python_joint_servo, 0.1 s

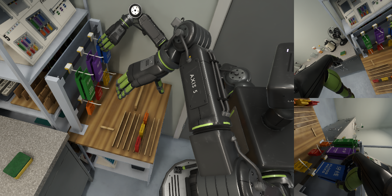R joints 65 44 4 53 64 -93 -109, 614 -517 374, 68 -17 -71, 24 97 -1, 47, tips 15 16 124, 21 78 126, 4 78 125, -12 72 122, -28 74 109. L joints 135 5 -84 78 97 -98 74, 422 -67 583, 0 0 -100, -100 0 0, 96, tips 15 12 123, 21 -106 124, 4 -106 125, -13 -107 122, -28 -104 102. Torso joints 459. Base. Camera 418 304 1044, -2 -59 -80, -100 -2 4
right.servo_j([1.130, 0.765, 0.078, 0.933, 1.125, -1.616, -1.894])
right.gripper.move(0.047)
right.move_thumb(0.015, 0.016, 0.124)
right.move_index(0.021, 0.078, 0.126)
right.move_middle(0.004, 0.078, 0.125)
right.move_ring(-0.012, 0.072, 0.122)
right.move_little(-0.028, 0.074, 0.109)
left.servo_j([2.361, 0.080, -1.465, 1.358, 1.687, -1.714, 1.295])
left.gripper.move(0.096)
left.move_thumb(0.015, 0.012, 0.123)
left.move_index(0.021, -0.106, 0.124)
left.move_middle(0.004, -0.106, 0.125)
left.move_ring(-0.013, -0.107, 0.122)
left.move_little(-0.028, -0.104, 0.102)
torso.move(0.459)
base.move(0.000, 0.000, 0.000)

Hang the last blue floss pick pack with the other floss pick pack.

right.servo_j([1.134, 0.765, 0.076, 0.928, 1.124, -1.615, -1.896])
right.gripper.move(0.032)
right.move_thumb(0.016, 0.030, 0.122)
right.move_index(0.021, 0.069, 0.124)
right.move_middle(0.004, 0.073, 0.124)
